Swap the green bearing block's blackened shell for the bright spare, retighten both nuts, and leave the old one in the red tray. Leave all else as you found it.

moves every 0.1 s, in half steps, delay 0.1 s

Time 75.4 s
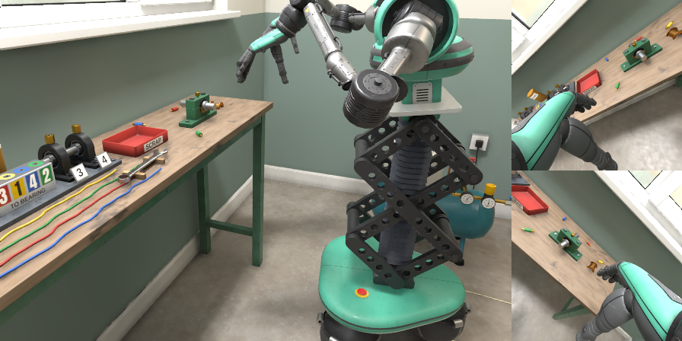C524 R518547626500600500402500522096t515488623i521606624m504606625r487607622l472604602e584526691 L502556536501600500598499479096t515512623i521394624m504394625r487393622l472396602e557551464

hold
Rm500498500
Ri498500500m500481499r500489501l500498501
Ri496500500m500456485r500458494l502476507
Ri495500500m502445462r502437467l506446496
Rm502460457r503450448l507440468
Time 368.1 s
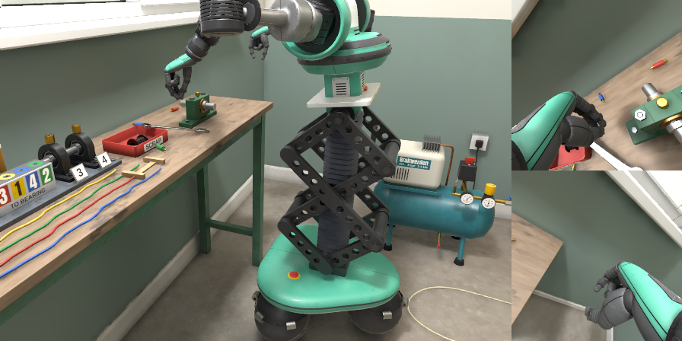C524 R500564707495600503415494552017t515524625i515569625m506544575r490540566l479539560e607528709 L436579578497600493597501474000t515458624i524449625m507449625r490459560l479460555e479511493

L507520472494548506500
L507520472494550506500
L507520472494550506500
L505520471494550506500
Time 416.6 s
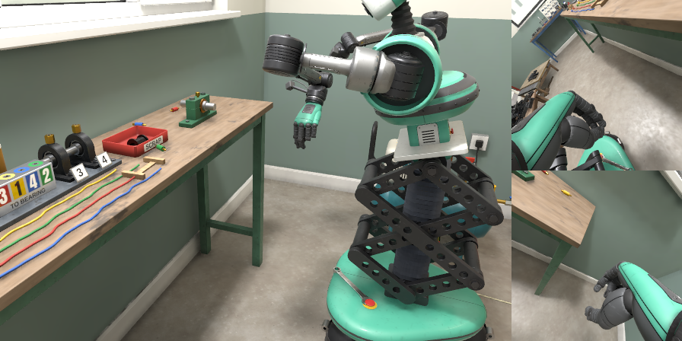C524 R560592671497600502415497552017t515524625i515569625m506544575r490540567l479539560e666530669 L536621573500600500536500593000t516458623i523449625m506450625r490459560l478459555e515542527

L516580493499430497500
L515578494500432500500
L515578494500432500500
L515578494501430498500
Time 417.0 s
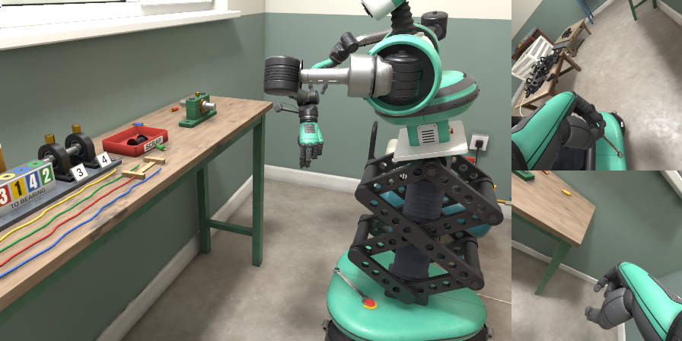C524 R560592671497600502415497552017t515524625i515569625m506544575r490540567l479539560e666530669 L539636572500600500492500600000t516458623i523449625m506450625r490459560l478459555e515552527

L515578494501430498500
L515576494501432498500
L516578493501432498500e506562464
L516578493501432498500e509560459
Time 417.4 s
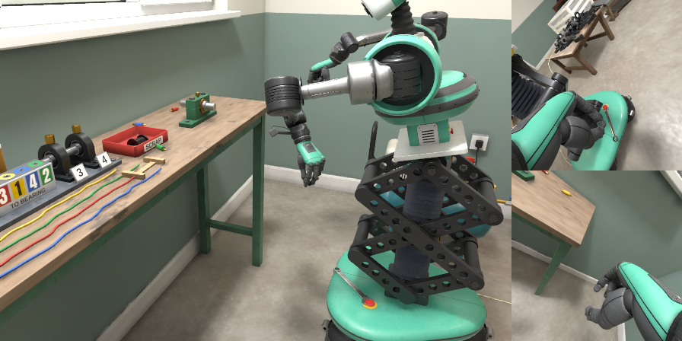C524 R560592671497600502415497552017t515524625i515569625m506544575r490540567l479539560e666530669 L542653570500600500445500583000t516458623i523449625m506450625r490459560l478459555e515564523

L518578496500432500500
L523576499502434501500
L531578501503436499500
L537578504501436498500
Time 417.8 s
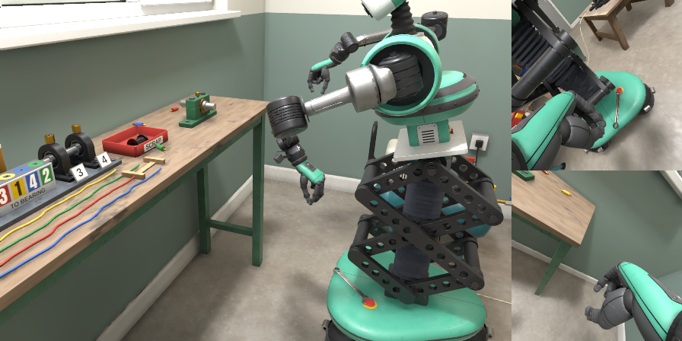C524 R560592671497600502415497552017t515524625i515569625m506544575r490540567l479539560e666530669 L547670569500600499412500547000t516458623i523449625m506450625r490459560l478459555e518576516

L540578506501436498500
L542578507502438501500
L542578507502438501500
L542578507503438499500
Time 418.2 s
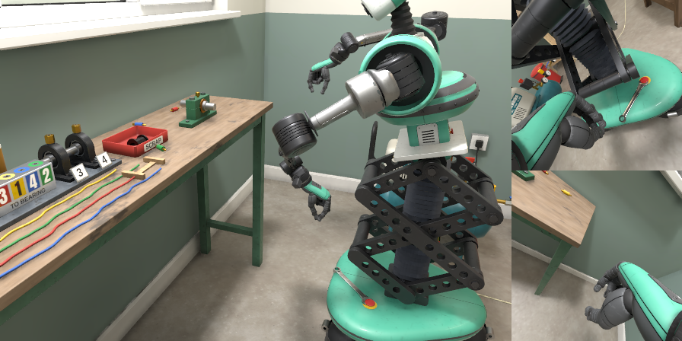C524 R560592671497600502415497552017t515524625i515569625m506544575r490540567l479539560e666530669 L555687571500600499400500502000t516458623i523449625m506450625r490459560l478459555e523587510

L540578506503442499500
L538576505502450501500
L533572502502466501500
L527570501502480501500
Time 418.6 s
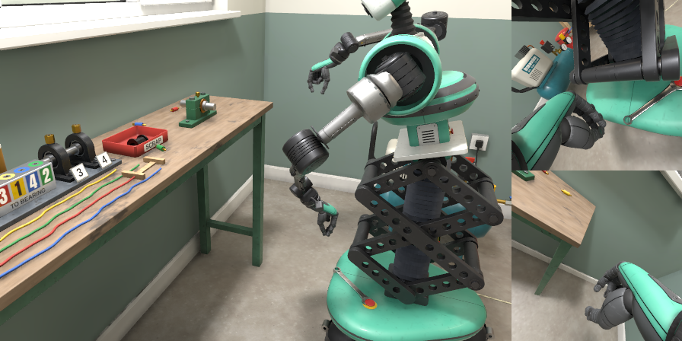C524 R560592671497600502415497552017t515524625i515569625m506544575r490540567l479539560e666530669 L564703572500600499407500463000t516458623i523449625m506450625r490459560l478459555e531597506

L522568501
L520566502
L520562502
L518558501
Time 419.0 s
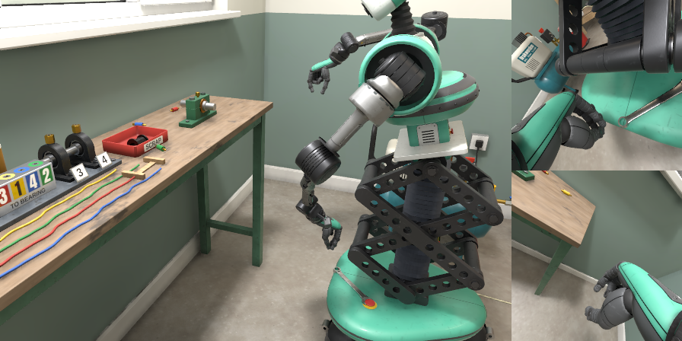C524 R560592671497600502415497552017t515524625i515569625m506544575r490540567l479539560e666530669 L569718572500600500409500458000t516458623i523449625m506450625r490459560l478459555e540605510

L513544501
L509528500
L503512499
hold
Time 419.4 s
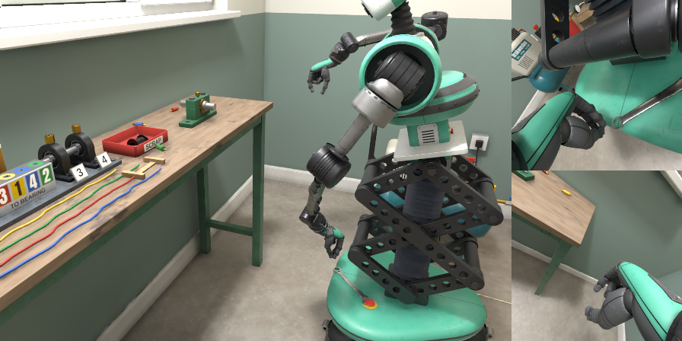C524 R560592671497600502415497552017t515524625i515569625m506544575r490540567l479539560e666530669 L571726572500600500409500458000t516458623i523449625m506450625r490459560l478459555e548611515

hold
hold
L504504497
L508510493
L514518487
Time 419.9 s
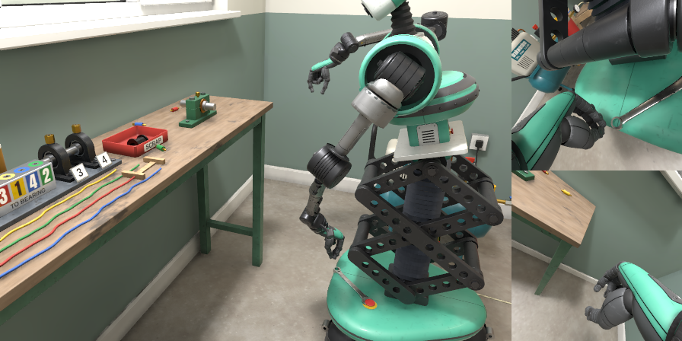C524 R560592671497600502415497552017t515524625i515569625m506544575r490540567l479539560e666530669 L572726572500600500409500458000t516458623i523449625m506450625r490459560l478459555e549611515

L515524481
L518526480500502500500
L518524480
L517518478
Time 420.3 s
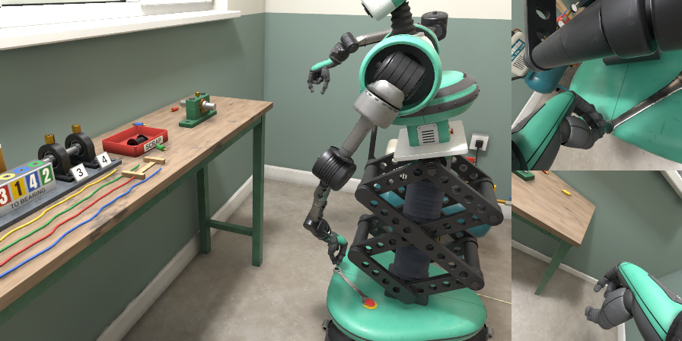C524 R560592671497600502415497552017t515524625i515569625m506544575r490540567l479539560e666530669 L575731569500600500409500459000t516458623i523449625m506450625r490459560l478459555e553613516

L516512472
L512506470
L512502470
L512502470
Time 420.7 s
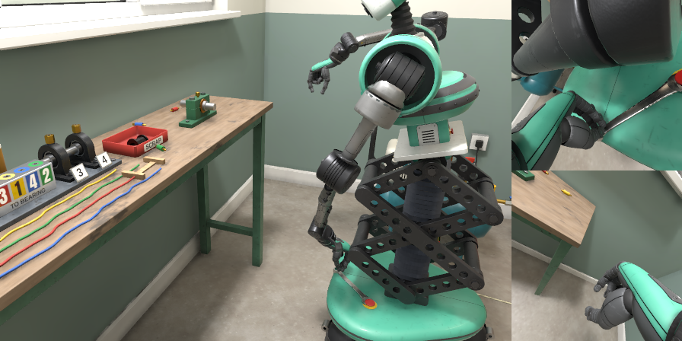C524 R560592671497600502415497552017t515524625i515569625m506544575r490540567l479539560e666530669 L578734563500600500409500459000t516458623i523449625m506450625r490459560l478459555e555615513

L513502473
L510502478
L508500486
L504500493
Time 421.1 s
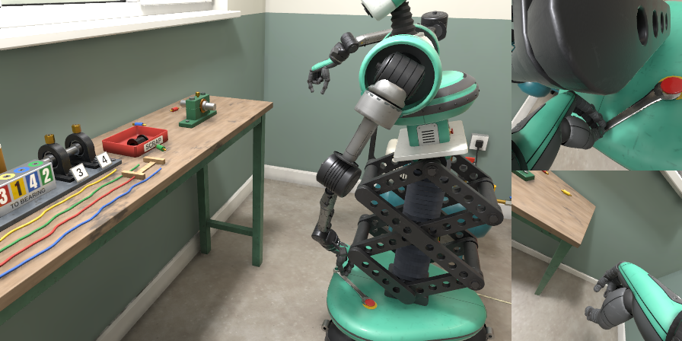C524 R560592671497600502415497552017t515524625i515569625m506544575r490540567l479539560e666530669 L581734558500600500409500459000t516458623i523449625m506450625r490459560l478459555e554614508

hold
hold
hold
L500504500
L502508501
